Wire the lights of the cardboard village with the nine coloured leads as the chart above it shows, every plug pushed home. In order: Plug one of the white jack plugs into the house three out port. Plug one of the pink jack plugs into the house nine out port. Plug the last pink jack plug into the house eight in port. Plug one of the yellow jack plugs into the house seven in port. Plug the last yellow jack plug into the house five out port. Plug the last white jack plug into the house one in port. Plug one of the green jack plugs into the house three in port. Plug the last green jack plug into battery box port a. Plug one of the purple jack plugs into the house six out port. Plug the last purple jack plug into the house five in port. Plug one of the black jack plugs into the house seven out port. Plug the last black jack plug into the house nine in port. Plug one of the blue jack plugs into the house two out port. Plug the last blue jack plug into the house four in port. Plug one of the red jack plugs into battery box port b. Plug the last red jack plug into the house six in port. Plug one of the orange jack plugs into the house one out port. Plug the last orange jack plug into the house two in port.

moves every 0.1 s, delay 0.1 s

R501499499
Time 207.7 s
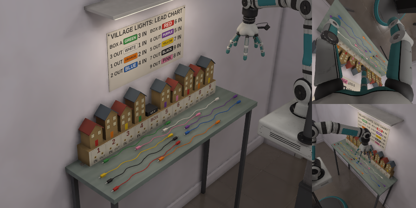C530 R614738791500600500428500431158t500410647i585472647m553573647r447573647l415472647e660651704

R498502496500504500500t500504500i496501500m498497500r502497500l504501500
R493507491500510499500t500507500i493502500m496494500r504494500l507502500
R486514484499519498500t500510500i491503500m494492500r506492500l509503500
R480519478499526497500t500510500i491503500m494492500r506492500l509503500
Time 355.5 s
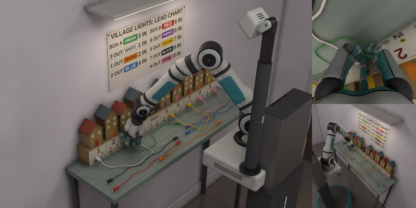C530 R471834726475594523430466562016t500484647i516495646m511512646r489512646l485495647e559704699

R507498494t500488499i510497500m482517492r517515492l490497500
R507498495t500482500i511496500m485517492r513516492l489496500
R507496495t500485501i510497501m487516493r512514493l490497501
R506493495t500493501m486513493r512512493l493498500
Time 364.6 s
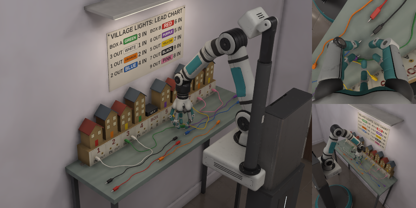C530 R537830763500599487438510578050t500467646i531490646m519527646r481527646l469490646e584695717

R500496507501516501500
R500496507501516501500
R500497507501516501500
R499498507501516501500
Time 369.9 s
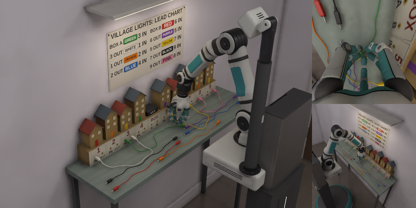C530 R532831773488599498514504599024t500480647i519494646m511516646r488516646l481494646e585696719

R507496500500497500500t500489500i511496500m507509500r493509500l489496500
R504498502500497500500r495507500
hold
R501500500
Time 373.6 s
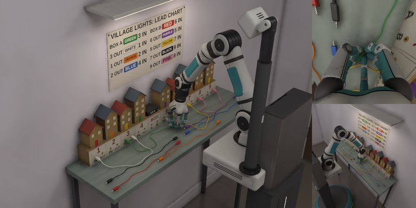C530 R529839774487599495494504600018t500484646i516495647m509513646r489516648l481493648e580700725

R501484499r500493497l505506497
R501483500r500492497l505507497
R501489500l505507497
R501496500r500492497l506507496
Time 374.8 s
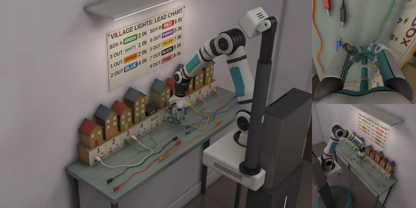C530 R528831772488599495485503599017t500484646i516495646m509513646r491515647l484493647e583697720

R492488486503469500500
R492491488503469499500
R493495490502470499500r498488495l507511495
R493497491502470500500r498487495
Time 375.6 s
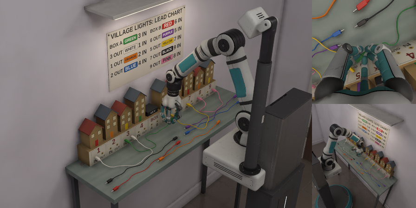C530 R521825763495600494413499550017t500484646i516495646m509513646r491515647l484493647e581696715

R492502492502469500500
R492502492503469500500l508513494
R492504492503470500500r497485494
R492506492502470500500
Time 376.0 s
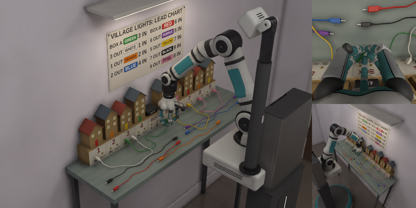C530 R517827759498600496400498506017t500484646i516495646m509513646r491515647l484493647e578697714

R491507493502470500500l508514494
R490508493502470500500r496485494
R490509495502476500500r496484494
R491510499502483500500l508515493
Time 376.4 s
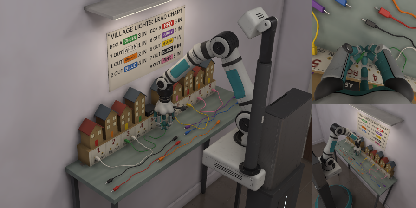C530 R513830756500600498408499461017t500484646i516495646m509513646r491515647l484493647e574698714

R493508503501491500500
R495506504
R498503503r496483494
hold
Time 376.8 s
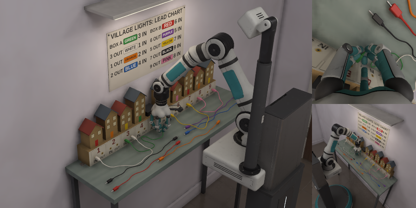C530 R509834757501600500415501447017t500484646i516495646m509513646r491515647l484493647e570701716

Rl509516492
Rr496482493
hold
R500501503501500502500l509517492
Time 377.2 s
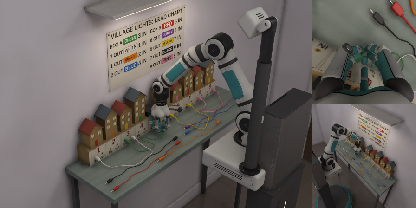C530 R509834757500600500415500447017t500484646i516495646m509513646r491515647l484494647e570701716

R498502505502500503500r495481493
R498501505502500503500
R499500503r495481492
R499499502
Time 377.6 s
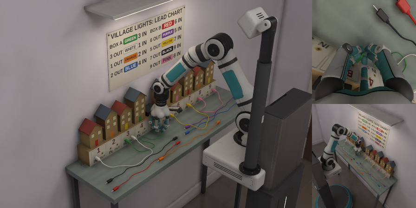C530 R508835759497600502415499447017t500484646i516495646m509513646r491515647l484494647e570701716

R499499502r496480492l509518491
R499499502r495480492
R499499502
hold
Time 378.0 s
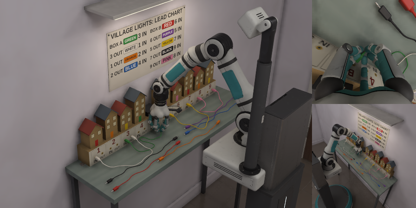C530 R507835759497600502415499447017t500484646i516495646m509513646r491515647l484494647e569701717

Rl510519491
Rr495479491
hold
hold
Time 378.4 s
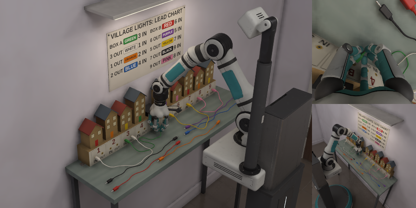C530 R506835760497600502415499447017t500484646i516495646m509513646r491515647l484494647e569702717

R501497501l510520490
R501495501r495478491
R501495502
R501495502
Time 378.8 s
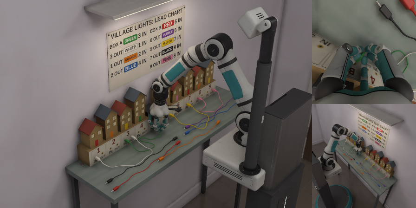C530 R506834760497600502415499447017t500484646i516495646m509513646r491514647l484494647e570701717

R501496501502500502500l510521490
R500498501503500504500r494478491
R499499502504500505500
R499500503505501506500
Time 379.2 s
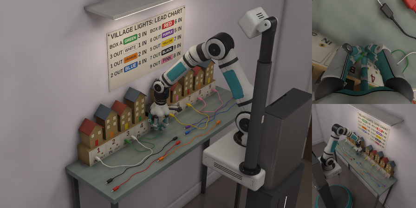C530 R506833760494600505415497447016t500484646i516495646m509513646r491514647l484493647e571701716

R498500503507500507500i499500500r493477490
R496499504508500508500l510522489
R496499504507500509500
R496498505507500509500r491477491
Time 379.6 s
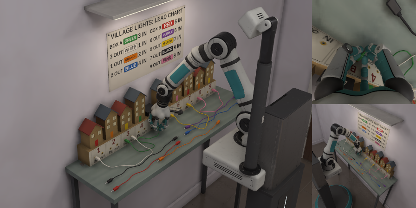C530 R505834761485598514416494447015t500484646i516495647m509513646r493513646l486493646e573699714

R497498505507500507500l509524490
R496498505506500506500i497501499
R495497505504500505500r489477492l507524491
R495497505r488477492l506525491
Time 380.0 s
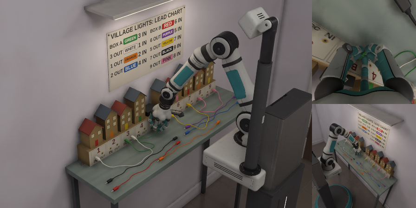C530 R504834762476595521416491446015t500484646i517495647m510513646r494513645l488493646e574698713

R495497505i496500499r487477492l505525491
R495497505r486477492l505526491
Rr485477492l504526491
Ri495501499l504527491
Rt500499500i496501499r485478492l503527491
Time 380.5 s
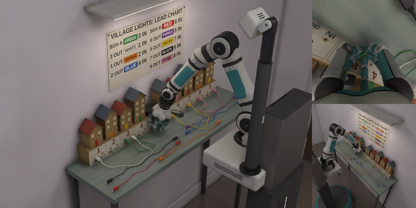C530 R504834763475594522416491446016t500484646i516495647m510513646r493514646l487493646e575698712

R501498501t500496500i500499498m502503500r482481492l499526491
R505499497t500492500i505498498m504506500r479484492l494525491
R507499495t500490500i510496498m506509500r477487492l491523491
R507498494t500489500i516494500m507510500r477490492l489520492
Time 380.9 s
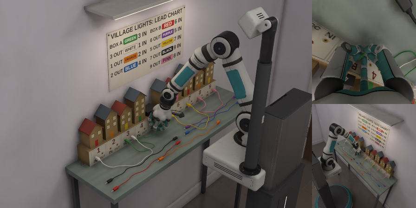C530 R505834762475594522416491446023t500480646i516495645m511515646r487516647l481495647e575697712

R507497495t500490500i513496501m507509500r479492492l489517492
R506495496r482491492l493515493
R506489497r487490494l497512494
R506485498i501500501r493489495l501510496
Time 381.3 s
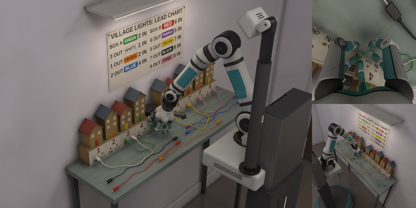C530 R508834759475594522416491446052t500468646i531490646m519526646r469522644l464500644e577696710

R509482501r510504504l504491504
R511480505r515507505l504487505
R510485505r514507504l504487504
R505493502r508505502l503492502
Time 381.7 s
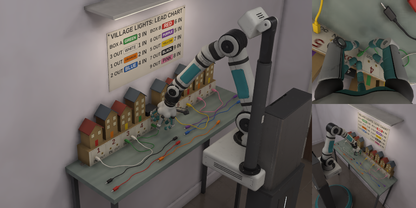C530 R511827760474594523417490446052t500467646i532490647m520527646r470521645l466498645e584693707

Rr505503501
hold
Rr502501500
R508499505499503500500
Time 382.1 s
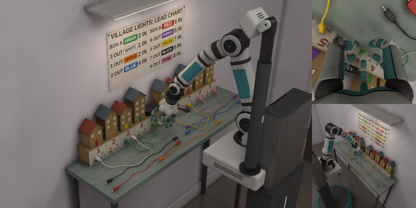C530 R511825760475594522417490446050t500467646i532490647m520527646r479526647l468490647e585692706

R517498512498506500500
R529497521497510500500
R539496528495515500500
R545496532494517500500
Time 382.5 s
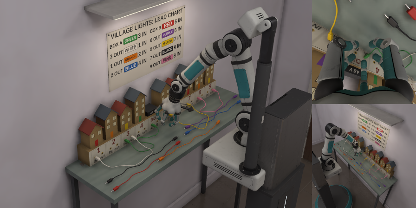C530 R518825765477595522412489454050t500467646i532490647m520527646r480527647l468490647e587692707

R545497532495517500500
R545497532495517499500
R544497533495517499500
R543497535495517499500
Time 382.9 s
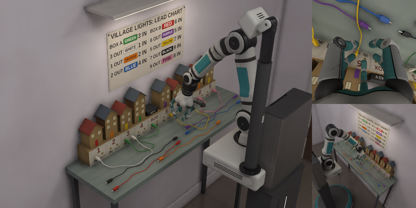C530 R537824779482596519403486478050t500467646i532490647m520527646r480527647l468490647e593691710

R542498536494517499500
R541499537494517499500
R539499539495517499500
R538500539495517499500
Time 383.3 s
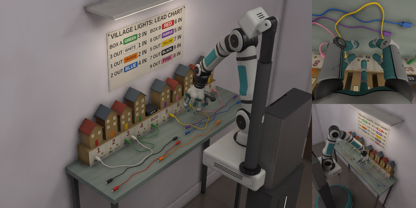C530 R555823795486598514401486504050t500467646i532490647m520527646r480527647l468490647e596693718

R539500539495517499500
R539499539495517499500
R539499539495517499500
R539500538494517499500
